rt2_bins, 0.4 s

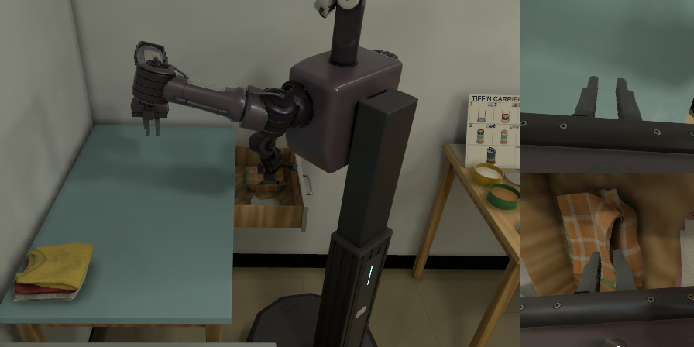R 412 -94 790, 45 -37 -81, -62 52 -59, 15. L 556 308 1072, 11 -9 -99, -64 -77 -1, 22. Base. Camera -686 975 1868, 60 -56 -57, -66 -75 4

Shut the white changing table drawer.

0 115 137 156 133 137 128 213 128 128 128 128 128 128 204 128 128 128
